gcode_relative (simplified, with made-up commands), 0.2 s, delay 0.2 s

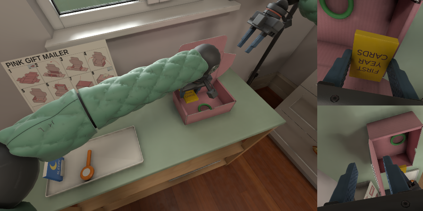R 943 -305 225, -6 50 -87, -100 -5 4, 40. L 851 -33 118, 25 2 -97, -6 100 1, 54. Base. Camera 482 161 579, 59 -9 -80, -23 -97 -6

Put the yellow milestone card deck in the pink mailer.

T1 G91 G1 X-0.1 Y0.7 Z0.3
T2 G91 G1 X0.0 Y-0.6 Z-0.5 A0.0 B0.0 C0.0 S44.2
